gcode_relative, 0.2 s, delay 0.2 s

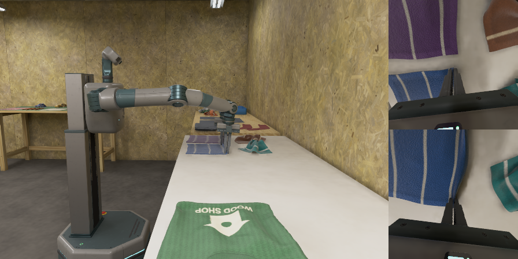R 777 -125 815, -5 0 -100, 100 -1 -5, 4. L 777 108 815, -5 0 -100, 100 -1 -5, 5. Base. Camera 590 -1739 1206, 0 99 -16, 100 0 0

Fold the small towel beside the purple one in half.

T1 G91 G1 X-0.3 Y0.0 Z0.0 A0.0 B0.0 C0.0 S4.0
T2 G91 G1 X-0.4 Y0.1 Z0.1 A0.0 B0.0 C0.0 S4.1
